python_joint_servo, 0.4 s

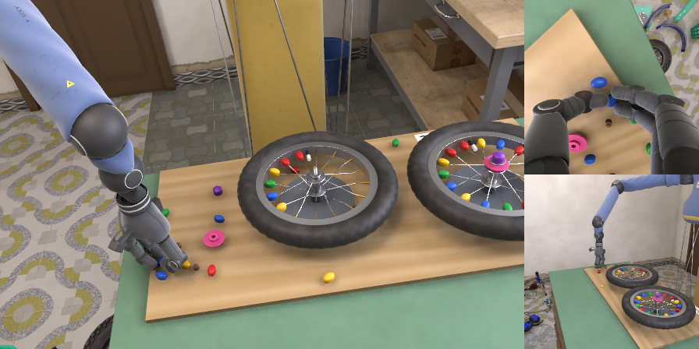R joints 80 53 -120 88 -52 -5 -100, 710 -476 20, 0 0 -100, -70 -72 0, 4, tips 0 -16 159, 15 8 159, -15 14 161. Torso joints 882. Camera 1359 -313 789, -74 9 -67, 22 97 -11
arm.servo_j([1.402, 0.919, -2.097, 1.541, -0.904, -0.092, -1.750])
arm.gripper.move(0.004)
arm.move_thumb(0.000, -0.016, 0.159)
arm.move_index(0.015, 0.008, 0.159)
arm.move_middle(-0.015, 0.014, 0.161)
torso.move(0.882)

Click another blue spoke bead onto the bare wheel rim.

arm.servo_j([1.406, 0.922, -2.094, 1.546, -0.910, -0.092, -1.740])
arm.gripper.move(0.000)
arm.move_thumb(0.000, -0.011, 0.157)
arm.move_index(0.015, 0.007, 0.158)
arm.move_middle(-0.015, 0.008, 0.158)
